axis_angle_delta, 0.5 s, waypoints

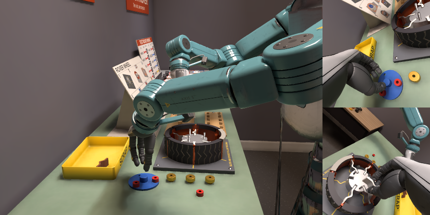R 462 18 121, -7 -4 -100, -2 100 -4, 6, tips 15 37 124, 24 57 125, 6 59 125. L 564 231 45, 0 0 -100, -59 80 0, 23, tips 15 -28 124, 23 -66 125, 6 -65 125. Base. Camera 421 888 387, 13 -95 -27, -99 -13 -2

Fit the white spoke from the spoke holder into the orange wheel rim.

right position: -6.8 0.5 -2.2; rotation: 0.05 0.13 0.99 28.0; gripper: 0.0; thumb: 0.1 1.3 -0.5; index: -0.1 -0.5 -0.2; middle: 0.0 -0.7 -0.3
left position: 0.0 0.0 0.0; gripper: 2.3; thumb: 0.0 0.0 0.0
base: 0.0 0.0 0.0
